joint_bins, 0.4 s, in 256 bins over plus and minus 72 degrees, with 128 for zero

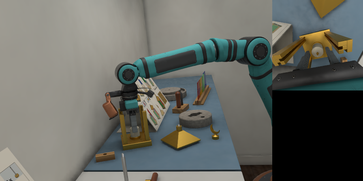R joints -47 19 77 0 84 5, 595 580 70, 0 0 -100, -68 74 0, 52. Camera -48 1392 445, 58 -78 -21, -81 -57 -13

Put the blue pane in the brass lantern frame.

128 129 110 128 145 129 122
